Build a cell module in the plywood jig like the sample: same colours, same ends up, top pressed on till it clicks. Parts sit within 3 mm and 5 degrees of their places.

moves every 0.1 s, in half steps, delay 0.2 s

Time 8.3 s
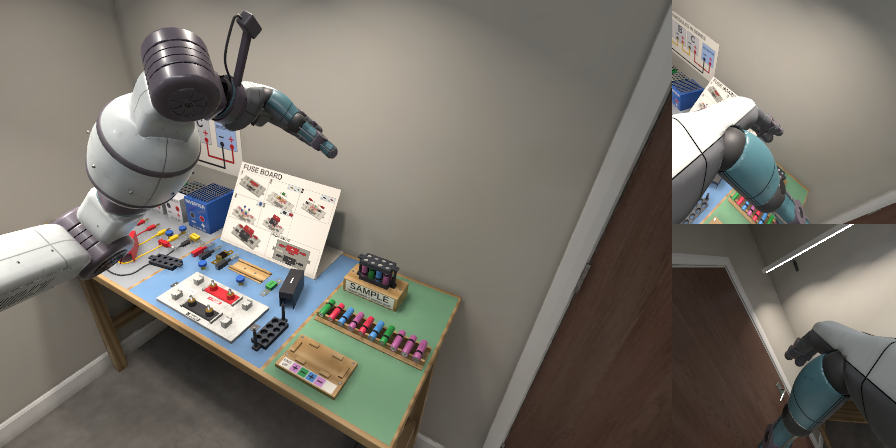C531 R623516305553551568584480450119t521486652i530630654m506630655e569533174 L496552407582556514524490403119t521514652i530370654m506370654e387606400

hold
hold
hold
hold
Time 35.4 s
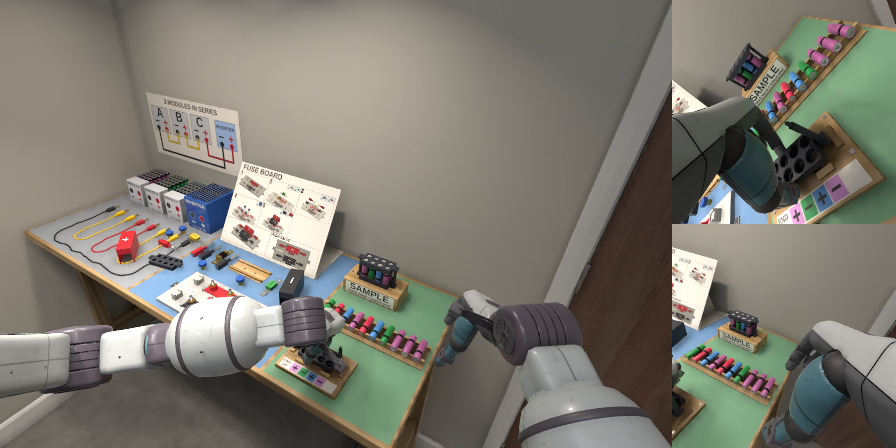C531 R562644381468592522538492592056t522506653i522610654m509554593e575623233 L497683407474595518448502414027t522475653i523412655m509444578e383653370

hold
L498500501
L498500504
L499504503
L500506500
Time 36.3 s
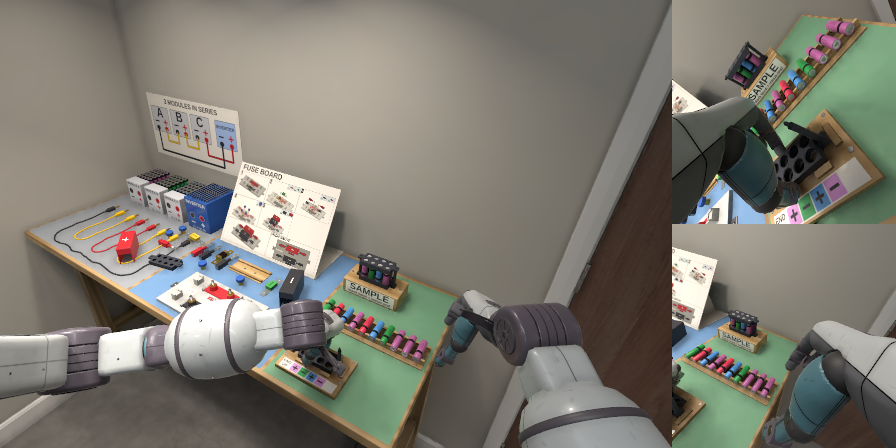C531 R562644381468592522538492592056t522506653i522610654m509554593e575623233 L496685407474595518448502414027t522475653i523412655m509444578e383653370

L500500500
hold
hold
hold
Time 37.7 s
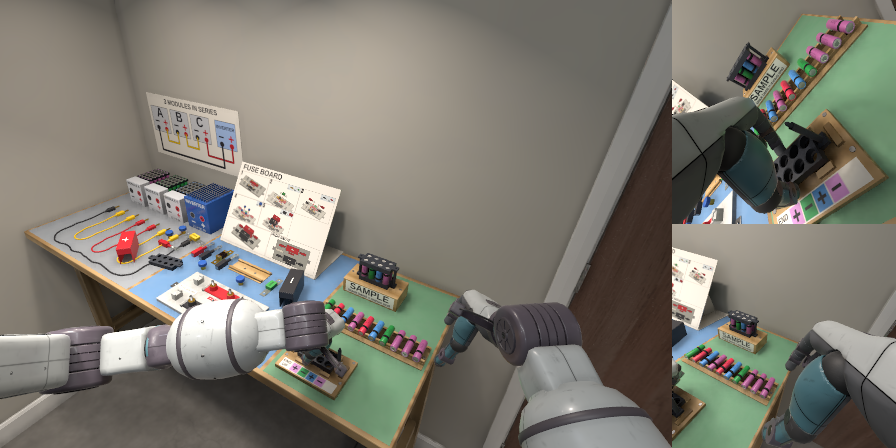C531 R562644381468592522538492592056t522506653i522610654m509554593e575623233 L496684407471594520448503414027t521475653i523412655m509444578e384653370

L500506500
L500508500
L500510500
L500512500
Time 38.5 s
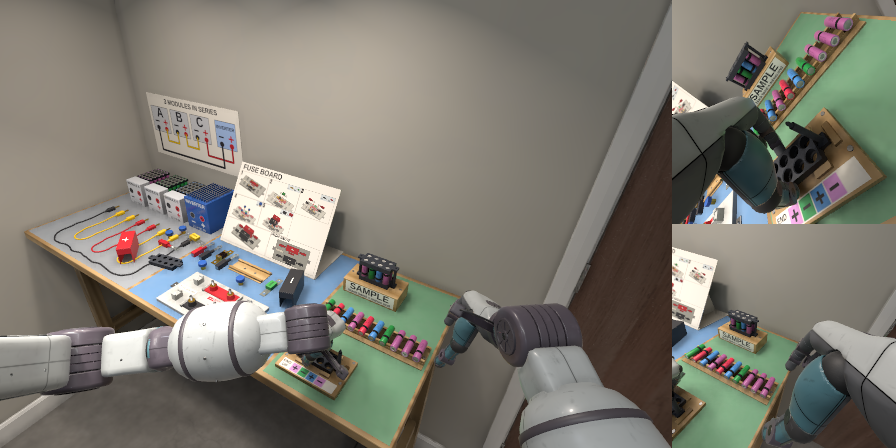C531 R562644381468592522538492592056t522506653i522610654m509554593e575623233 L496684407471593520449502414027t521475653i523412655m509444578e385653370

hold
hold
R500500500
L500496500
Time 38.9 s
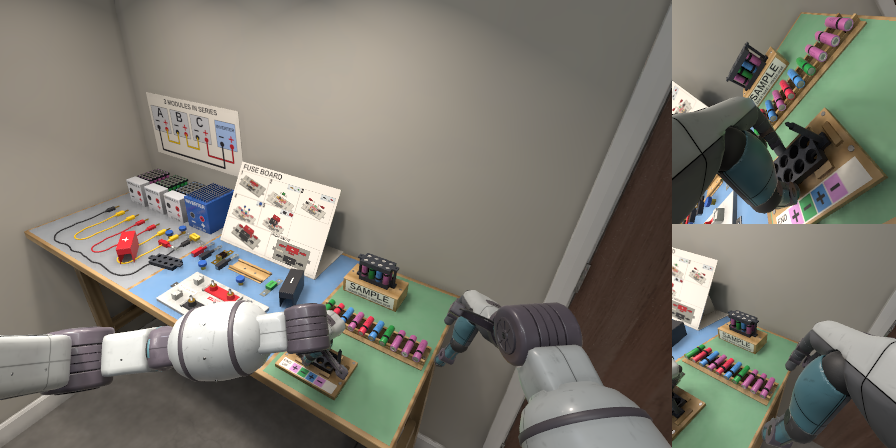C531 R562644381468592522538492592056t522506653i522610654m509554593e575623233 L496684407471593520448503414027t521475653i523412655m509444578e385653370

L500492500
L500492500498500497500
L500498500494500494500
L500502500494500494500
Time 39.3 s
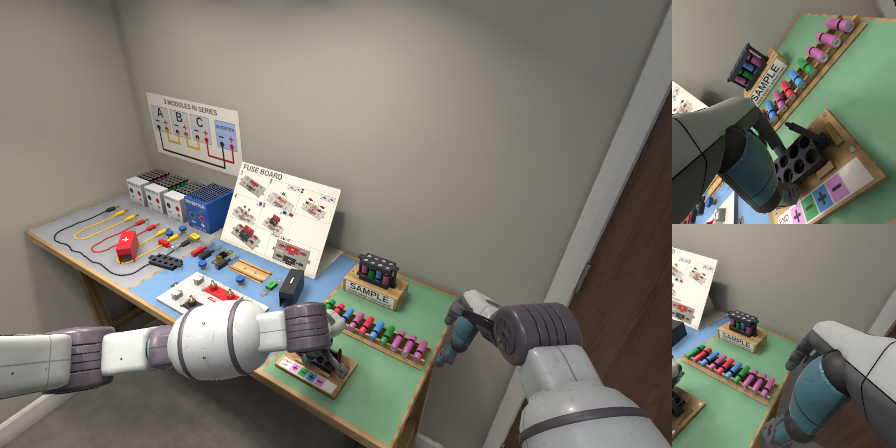C531 R562644381468592522538492592056t522506653i522610654m509554593e575623233 L496683407472594520448503414027t521475653i523412655m509444578e384653370

hold
L500502500
L500506500
L500510500
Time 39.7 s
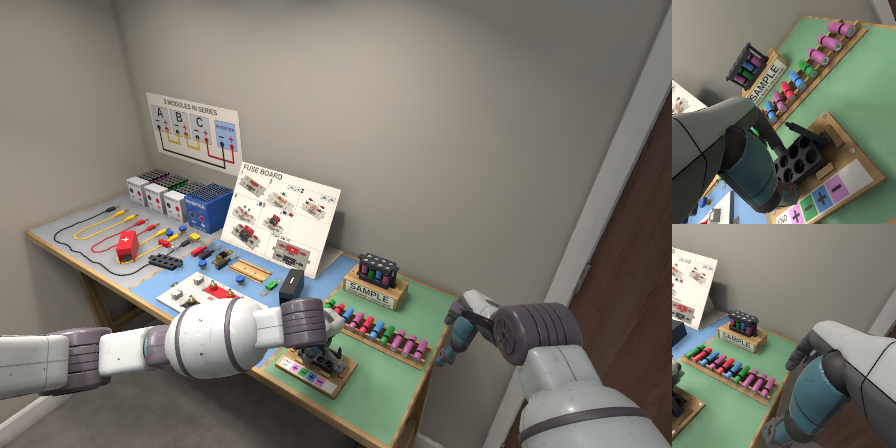C531 R562644381468592522538492592056t522506653i522610654m509554593e575623233 L496683407474595518448502414027t521475653i523412655m509444578e383654369

L500510500
L500508500
L498510501
L500500500
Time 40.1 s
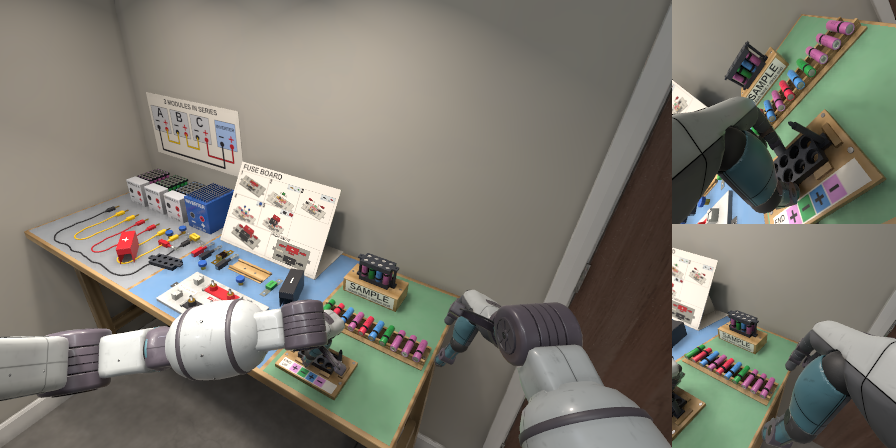C531 R562644381468592522538492592056t522506653i522610654m509554593e575623233 L496684407474595517449502414027t521475653i523412655m509444578e384654369

R501500502
hold
hold
hold
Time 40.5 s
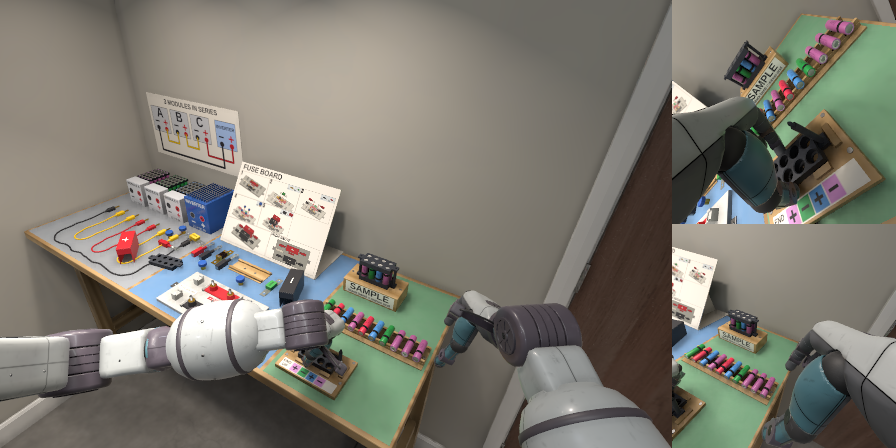C531 R562644381468592522538492592056t522506653i522610654m509554593e575623233 L496684407474595517449501414027t521475653i523412655m509444578e384654369

hold
R491508513 L498502501t501488498i501512498
R482516528499502503500 L498504501t500497500i500503500
R469528548498504504500 Lt500501500i500499500
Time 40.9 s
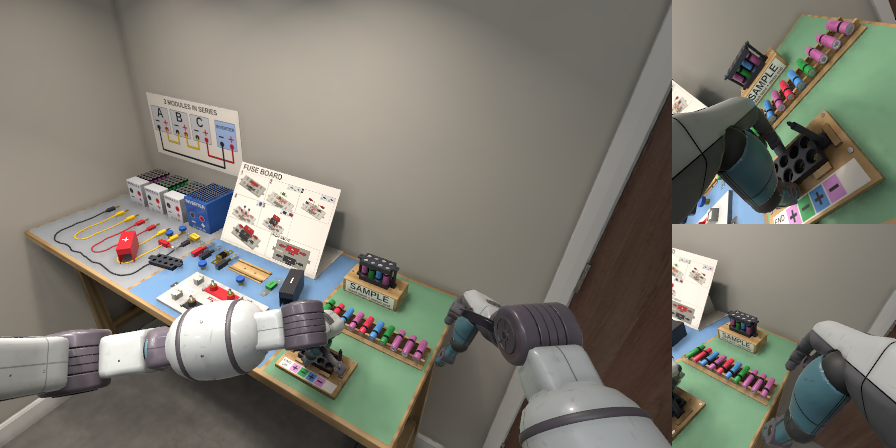C531 R562644381468592522539492592056t522506653i522610654m509554593e575623233 L496684407474595517449502414027t521475653i523412655m509444578e384654369

R462534563498506504500
R453542575498506504500 Lt500501500i500499500
R451546579499506506500 Li500499500
R450546582499506506500 Lt500503500i500496500
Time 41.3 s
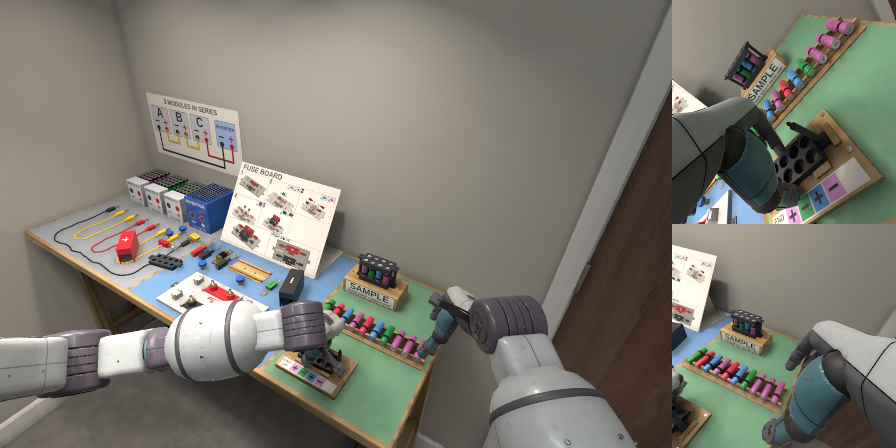C531 R556650391466592521541494591056t522506653i522610654m509554593e572628242 L496685407474595518448502414030t521478653i522411655m509444578e383654369

R449548580498506504500 Lt500507500i499490500m500501505
R447546581498506504500 L501488502t500508500i499488500m500501507
R447546581499506506500 L501470502t500504500i499492500m500499509
R450546582499508506500e455520574 L500442500t500501500i500498500m500500508
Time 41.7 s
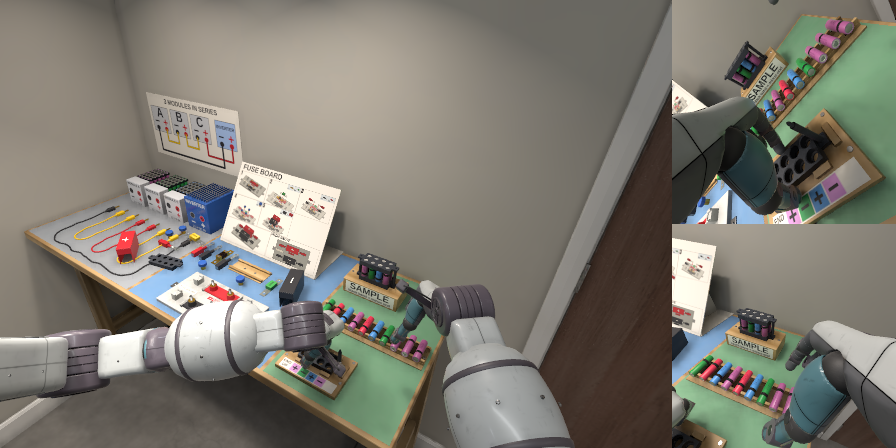C531 R545659407463591521545498589056t522506653i522610654m509554593e564635258 L496685407474595518448502414037t521482653i522404655m509445581e383654369

R452548578499508503500 L497424502t500498500i500501500m500500507
R455546571499506503500 L488408508495504496500m500501505
R461546558499504503500 L476404518492510491500t500499500i500501500e474470531
R478544536499504503500 L457420532488518484500e436472527
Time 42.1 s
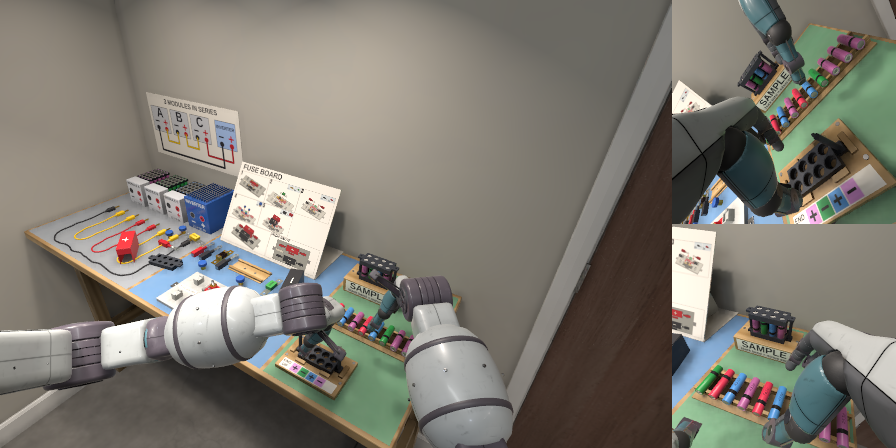C531 R534670426461589521549501587056t522506653i522610654m509554593e552641277 L496670408475595517448502415041t521484653i521400655m509445591e384651372

R490538514 L444442543484522479500m500500501e408476519
R499522503502502499500 L438454547482524476500
L438454547481526474500
L436456548480526472500
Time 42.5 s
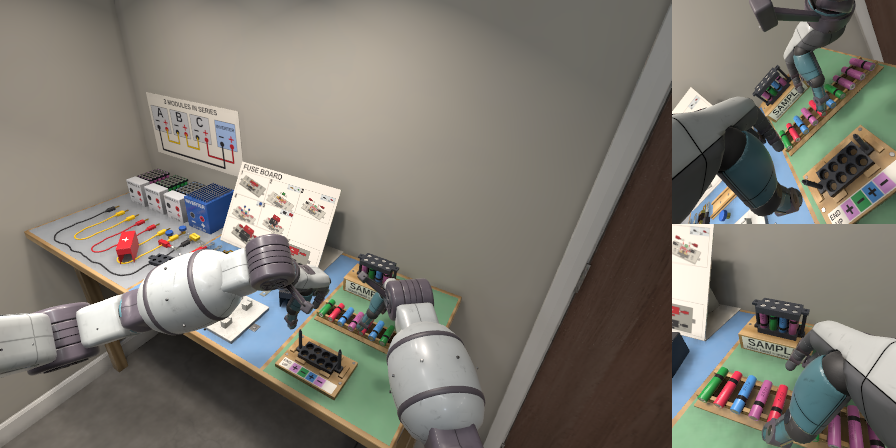C531 R531677430460589521550502586056t522506653i522610654m509554593e548642281 L488657414488599512438502422040t521483653i521401655m509446593e374646376

L437458550481526474500
L442460547482524476500
L449464542483522477500
L459474533486516483500
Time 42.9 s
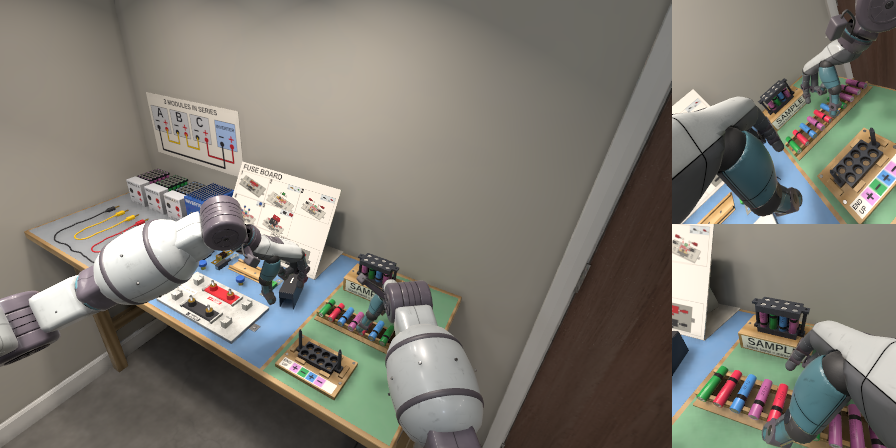C531 R531677430460589522550502586056t522506653i522610654m509554593e548643281 L474647424508600499423505436040t521483653i521401655m509446593e350640377

L474482522491512487500
L488492510
hold
L501500502
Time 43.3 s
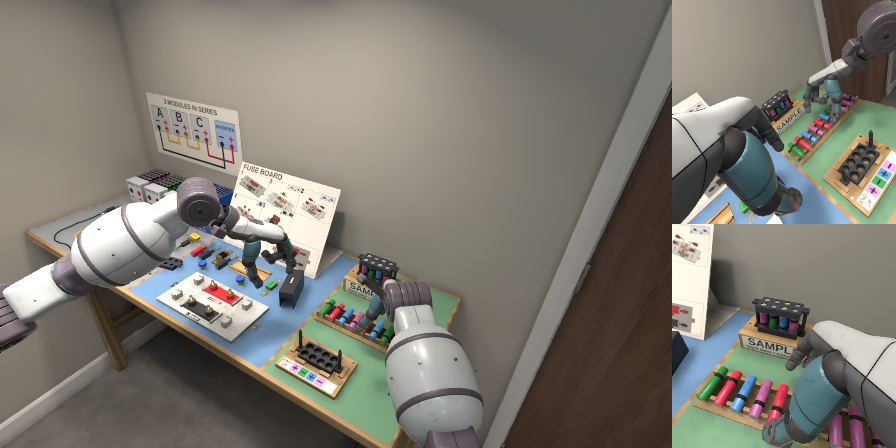C531 R531677430460589522551502586056t522506653i522610654m509554593e548643281 L469643428517598491418509443040t521483653i521401655m509446593e343638376

hold
R498502501t500503500i500497500
R492510505t500505500i500495500
R481520512t500515500i501485500m500500497
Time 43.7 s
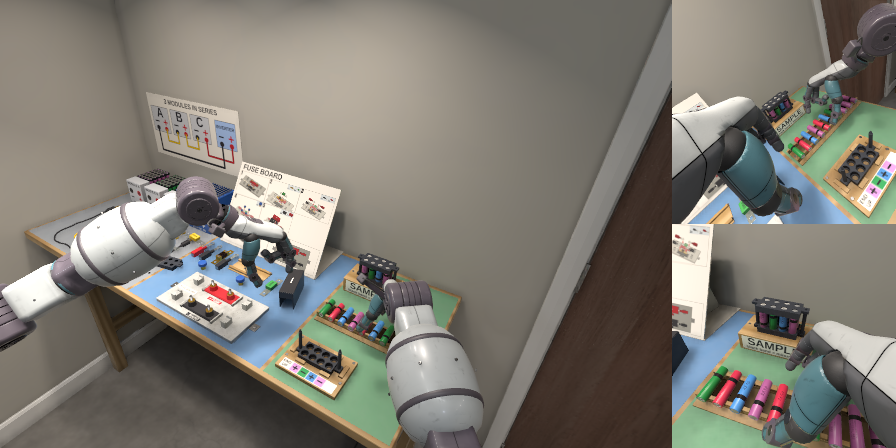C531 R531677430460589522551502586055t522506653i522610654m509554593e548643281 L469642429517598491418509443040t521483653i521401655m509446593e343638376

R472530516t500503500i500497500m499500500
R470536519500498500500t499498500i499502500m500500501
R474534514i499507500
R482526509
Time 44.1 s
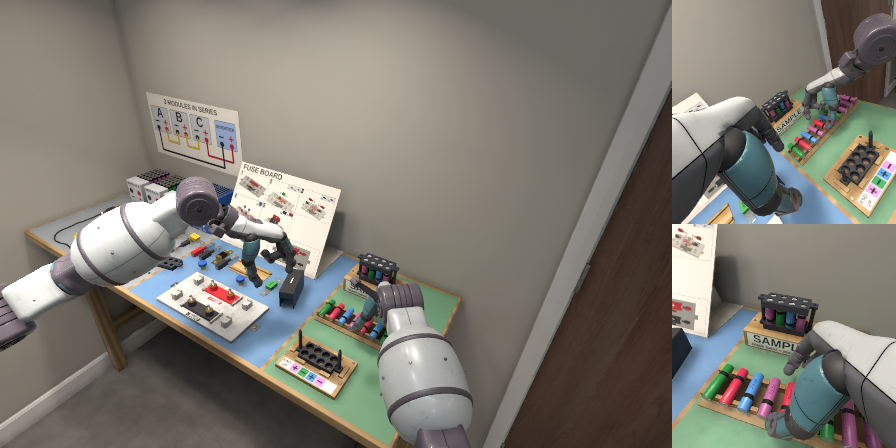C531 R527682433460589522550502586042t522515653i522601654m508554592e545644283 L469643429517598491418509443040t521483653i521401655m509446593e343638376

R495516503t500499500
hold
R500500500
hold
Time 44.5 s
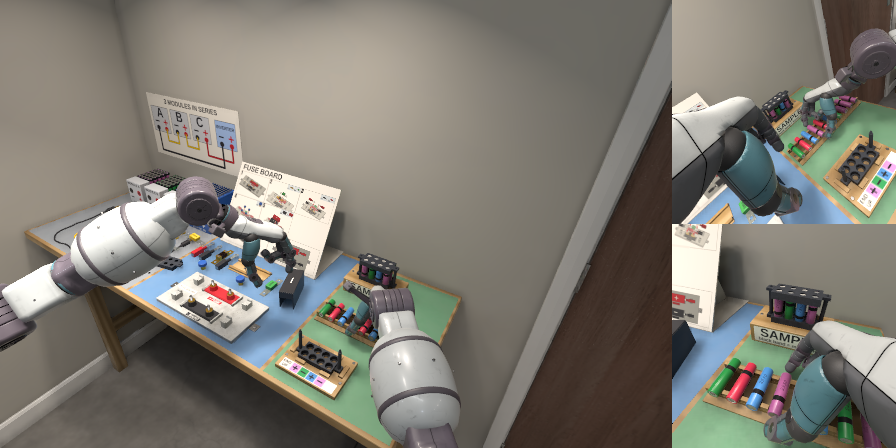C531 R524686435460589521550502587050t521510653i521606654m509554593e542646285 L469642429517598491418509443040t521483653i521401655m509446593e343638376

Rt500503500i500498500
Rt500506500i500494500
hold
Rt500505500i500495500
Rt500504500i500495500
Rt500504500i500495500
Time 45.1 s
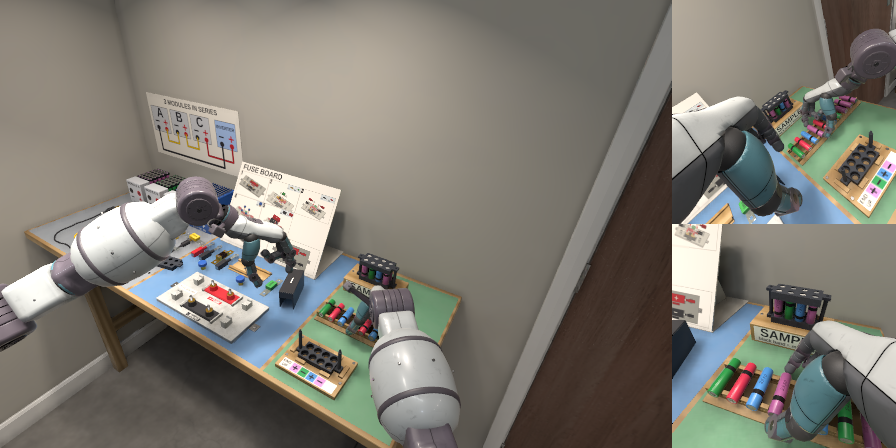C531 R524686435460589521550502587043t521514653i521602654m509554593e542646285 L469643429517598491418509443040t521483653i521401655m509446593e343638376

Rt501500500i500499500
Rt501504500i501496500m500500498
Rt500509499i501491499m500499496
Rt500512499i501489499
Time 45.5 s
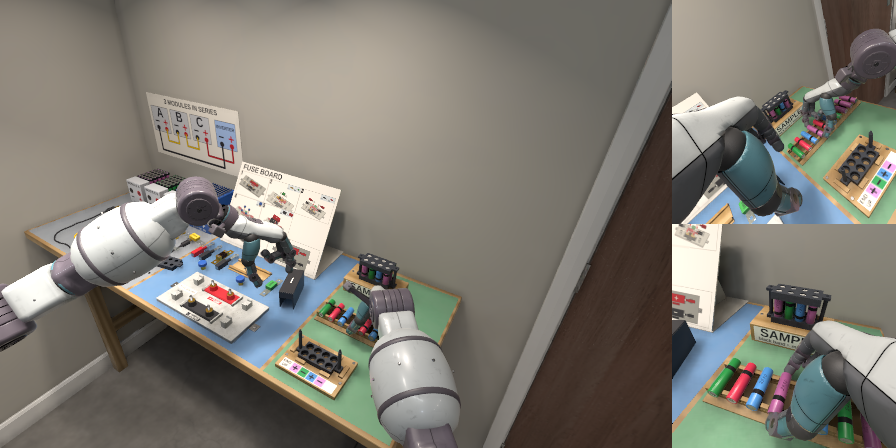C531 R524686435460589521550502587040t521516653i521599654m509554593e542646285 L469643429517598491418509443040t521483653i521401655m509446593e343638376

Rm500500496
Rt501513499i502488499m500500496
Rm500500496
Rm500500496
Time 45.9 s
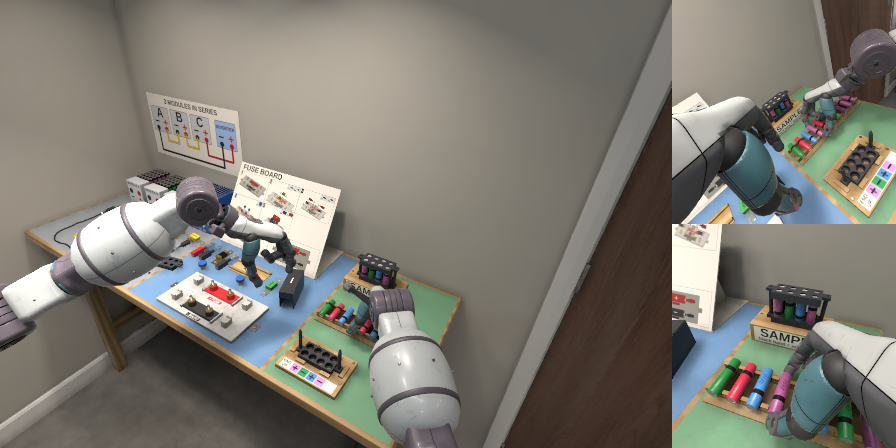C531 R524686435460589521550502587038t521517653i521598654m509554588e542646285 L469643429517598491418509443040t521483653i521401655m509446593e343638376

hold
R500498500m500500496 Lt500499500i500502500
R500482500 L503498501498500501500t500495500i500505500
R499460498m500500496 L507498503496500500500t500492500
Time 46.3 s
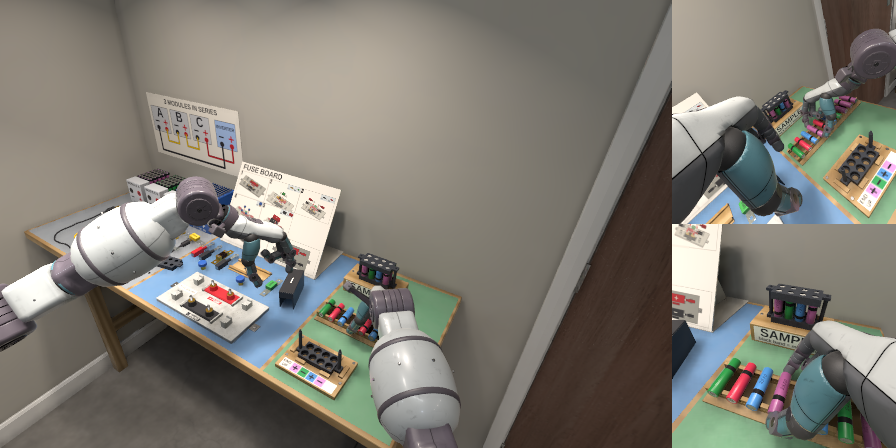C531 R524686435460589521550502587038t521518653i522598654m509554584e542646285 L469643429517598491418509443040t521483653i521401655m509446593e343638376

R497432495504496500500e523482495 L512496504494500502500t500496500i500505500
R495422489512490500500e530482483 L515498505492498503500t500496500i500505500
R491432482519482500500m500502499 L520496506490498504500t500497500i501505500
R487452475526476500500 L523496509490498504500
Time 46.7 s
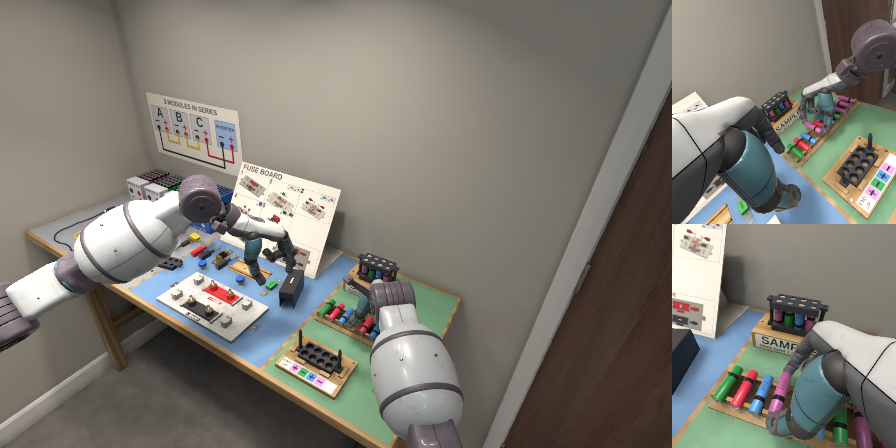C531 R523677434460589523548500588038t521518653i522598654m509554580e546643284 L470642429516598488418506443031t521477653i521406655m509446593e346637378

R484470472530474502500 L525498510489500505500t500499500i500502500
R484472472532472501500 L529494512489500505500t501494499i501508499m500500498
R484472472532472501500 L532492513487498506500t501500500i499501500m499500500
R486474474530474502500 L535492513484498505500t501493499i501506499m500500499
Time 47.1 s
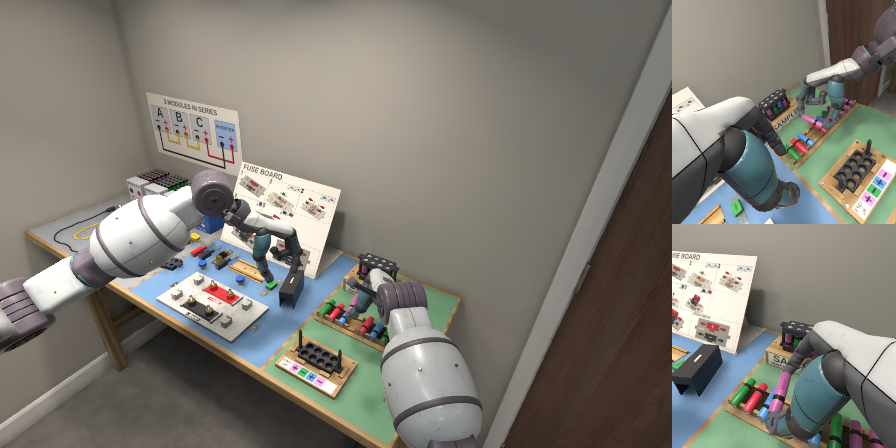C531 R520668430456585530536485592039t521518653i522598654m509556579e549644276 L474642430514597481419501442027t521475653i522410655m509446593e352637380

R484478472530472502500 L536494512484498505500t500501500i500497500m500500501
R486476474530472502500 L536494512484498505500i500498500
R486474474530472502500 L539492509486498504500
R484474475530474502500 L543492501486498504500
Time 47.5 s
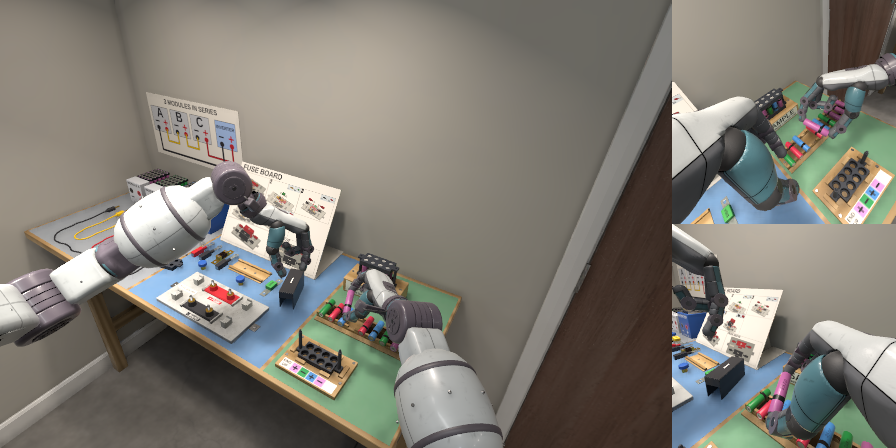C531 R516662425450577539517465592039t521518653i522598654m509556579e553644267 L481640433511595471420491441020t522470653i523414654m508446592e362634385

R487476475532474501500 L544492495489498505500
R487476475532474501500 L543492489490498504500
R485476476530472502500 L538490485494498502500
R482474476529472501500 L533492481
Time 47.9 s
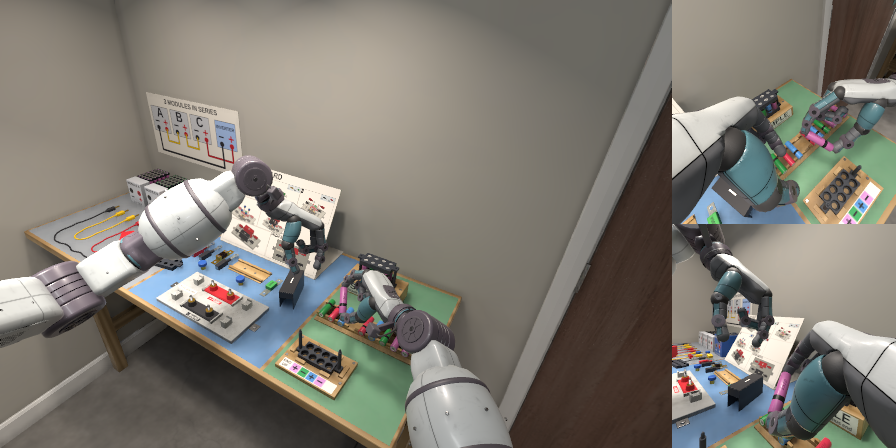C531 R513656420442569544501446584039t521518653i522598654m509556579e553646262 L490639433508592462421483442024t522473653i523411654m509446593e374631388

R483476477529474501500 L529494482498500501500
R487480480524478501500 L524494482
R490486485518482503500 L518496484
R494490490513486501500 L516496485
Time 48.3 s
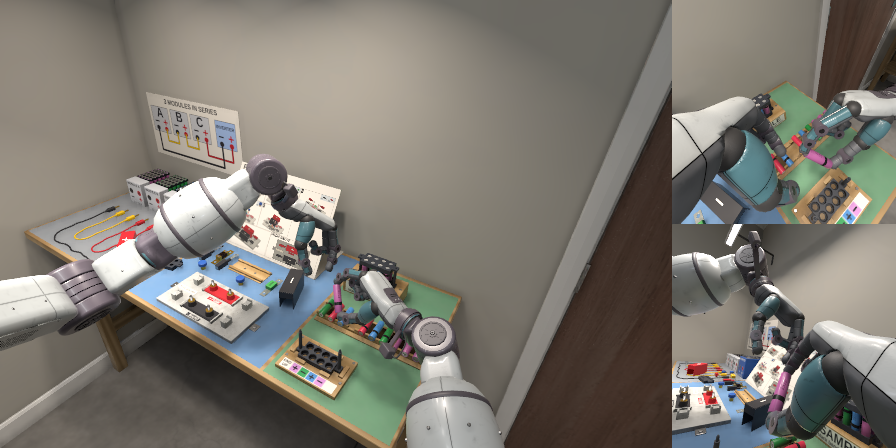C531 R509649414433558546485428568039t521518653i522598654m509556579e543656263 L497637429507591458421480442024t522473653i523411654m509446593e381630388

L511498488
L507498493
L503498498
L502500499
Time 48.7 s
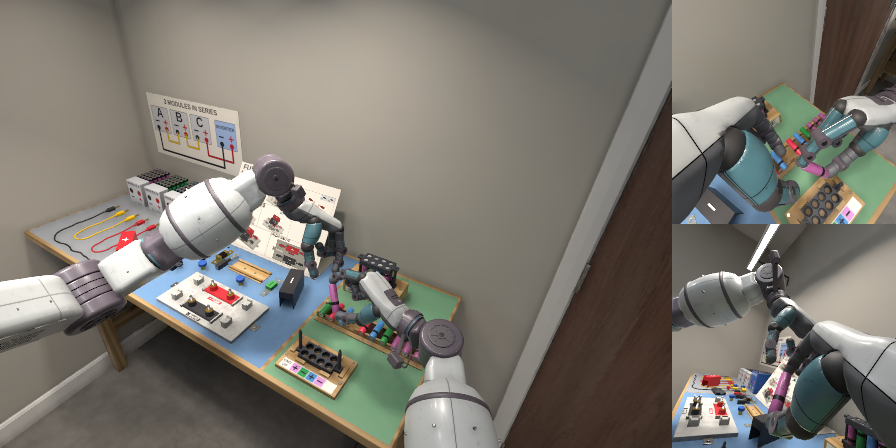C531 R508648412429554545480423561039t521518653i522598654m509556579e540657265 L500636426507591458421480442024t522473653i523411654m509446593e383631388

hold
hold
L510508489t500497500i500502500
L520518475t500496500i500503500
